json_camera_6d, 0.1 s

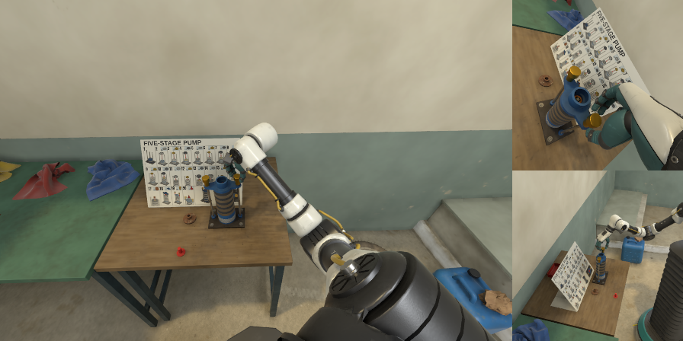R -68 19 758, 0 76 65, -69 -47 55, 32, tips 15 23 125, 23 70 125, 6 71 125, -10 41 64, -22 40 57. Base. Head -42 41. Camera 756, 0 -76 -65
{"arm": {"position": [-0.068, 0.019, 0.758], "rotation": [-0.729, 0.446, -0.520, -0.685, -0.473, 0.554], "gripper": 0.032, "thumb": [0.015, 0.023, 0.125], "index": [0.023, 0.070, 0.125], "middle": [0.006, 0.071, 0.125], "ring": [-0.010, 0.041, 0.064], "little": [-0.022, 0.040, 0.057]}, "base": [0.000, 0.000, 0.000], "head": [-0.728, 0.709]}

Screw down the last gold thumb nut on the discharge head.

{"arm": {"position": [-0.068, 0.019, 0.758], "rotation": [-0.313, 0.614, -0.725, -0.950, -0.207, 0.235], "gripper": 0.032, "thumb": [0.015, 0.022, 0.125], "index": [0.023, 0.070, 0.125], "middle": [0.006, 0.071, 0.125], "ring": [-0.010, 0.040, 0.065], "little": [-0.022, 0.040, 0.058]}, "base": [0.000, 0.000, 0.000], "head": [-0.727, 0.709]}
